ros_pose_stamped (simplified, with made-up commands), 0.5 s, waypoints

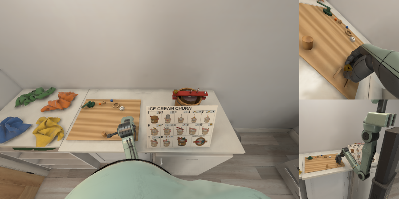R 512 -53 31, -1 1 -100, 96 -27 -1, 22, tips 20 36 148, 31 76 150, 7 76 150, -13 48 74. Base. Head -25 49. Camera 101 -34 791, 60 -28 -75, -43 -90 0
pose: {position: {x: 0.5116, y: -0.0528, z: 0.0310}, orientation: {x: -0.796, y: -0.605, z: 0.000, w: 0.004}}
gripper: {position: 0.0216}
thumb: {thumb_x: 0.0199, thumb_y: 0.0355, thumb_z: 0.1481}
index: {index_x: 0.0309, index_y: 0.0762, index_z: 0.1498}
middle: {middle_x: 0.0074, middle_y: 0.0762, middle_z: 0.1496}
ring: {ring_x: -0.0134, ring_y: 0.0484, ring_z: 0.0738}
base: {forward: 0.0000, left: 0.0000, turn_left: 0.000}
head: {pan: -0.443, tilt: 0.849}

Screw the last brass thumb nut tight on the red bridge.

pose: {position: {x: 0.5128, y: -0.0573, z: 0.0676}, orientation: {x: -0.796, y: -0.605, z: 0.000, w: 0.004}}
gripper: {position: 0.0069}
thumb: {thumb_x: 0.0209, thumb_y: 0.0475, thumb_z: 0.1451}
index: {index_x: 0.0298, index_y: 0.0693, index_z: 0.1479}
middle: {middle_x: 0.0074, middle_y: 0.0702, middle_z: 0.1476}
ring: {ring_x: -0.0135, ring_y: 0.0500, ring_z: 0.0688}
head: {pan: -0.442, tilt: 0.849}
